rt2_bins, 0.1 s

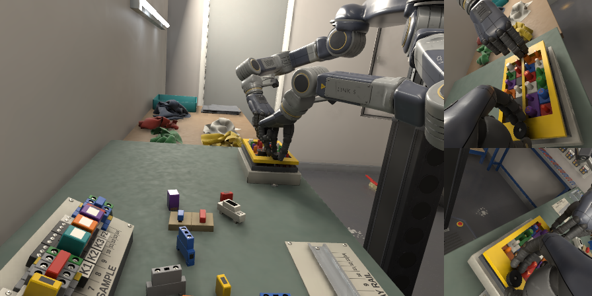R 355 -119 938, 0 -1 -100, -37 93 -1, 27, tips 15 25 124, 24 68 125, 6 68 125, -10 40 66, -22 39 60. L 356 82 936, -1 1 -100, -37 93 1, 25, tips 16 -26 125, 23 -65 125, 7 -67 125, -10 -42 58, -22 -41 53. Base. Camera 589 899 1179, -9 -96 -28, -99 7 8

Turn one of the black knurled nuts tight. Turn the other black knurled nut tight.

0 128 128 128 128 128 166 182 128 128 128 128 128 128 128 128 128 128 128 128 128 128 128 128 128 128 128 127 165 188 128 128 128 128 128 128 128 128 128 128 128 129 128 128 129 128 128 128
